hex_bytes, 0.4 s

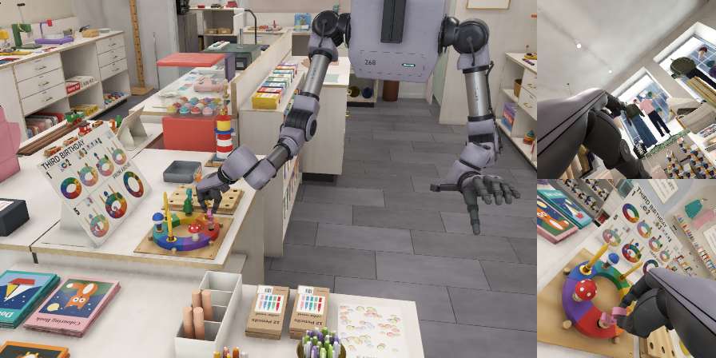R -185 685 1314, -2 98 19, -91 -9 40, 1, tips 14 34 124, 21 56 126, 5 45 64, -12 42 57, -28 39 52. L 476 510 939, -8 45 -89, 3 89 45, 96, tips 15 12 123, 26 -105 124, 5 -106 125, -16 -106 122, -40 -102 103. Base. Camera 779, 0 41 91, 100 1 0

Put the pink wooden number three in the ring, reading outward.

80F7F58587D881B80BFF2800800800800800800800800800800800800800800800800800800800800800000800800800800800800800800800800800800800800800800800800
